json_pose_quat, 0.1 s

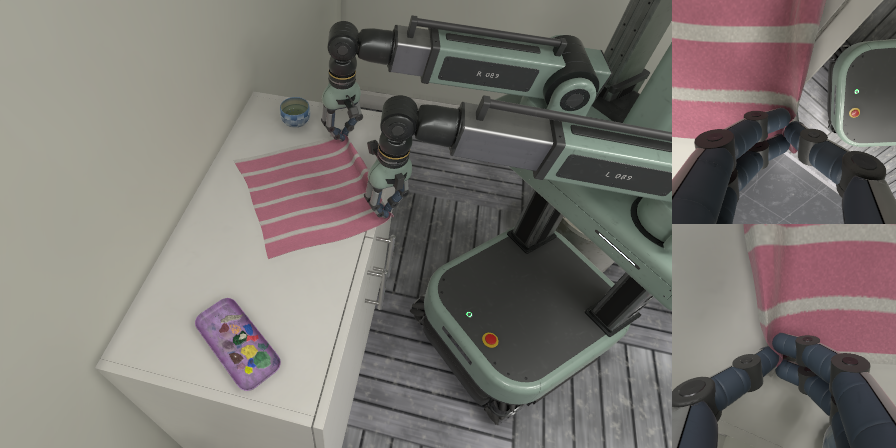R 446 -429 28, 3 0 -100, 99 -12 3, 0, tips 0 -13 144, 12 0 146, -12 0 145. L 485 -178 28, 4 -1 -100, -99 12 -4, 0, tips 0 9 146, 12 -3 148, -12 -2 147. Camera 900 336 835, -30 -52 -80, -86 51 -1
{"right": {"position": [0.446, -0.429, 0.028], "rotation": [0.010, 0.748, 0.663, 0.012], "gripper": 0.000, "thumb": [0.000, -0.013, 0.144], "index": [0.012, 0.000, 0.146], "middle": [-0.012, 0.000, 0.145]}, "left": {"position": [0.485, -0.178, 0.028], "rotation": [0.012, -0.661, 0.750, -0.014], "gripper": 0.000, "thumb": [0.000, 0.009, 0.146], "index": [0.012, -0.003, 0.148], "middle": [-0.012, -0.002, 0.147]}}

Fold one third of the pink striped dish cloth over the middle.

{"right": {"position": [0.435, -0.454, 0.028], "rotation": [0.010, 0.700, 0.714, 0.008], "gripper": 0.001, "thumb": [0.000, -0.007, 0.142], "index": [0.012, -0.005, 0.144], "middle": [-0.012, -0.003, 0.143]}, "left": {"position": [0.440, -0.200, 0.028], "rotation": [0.012, -0.712, 0.702, -0.009], "thumb": [0.000, -0.003, 0.141], "index": [0.012, 0.007, 0.143], "middle": [-0.012, 0.007, 0.143]}}
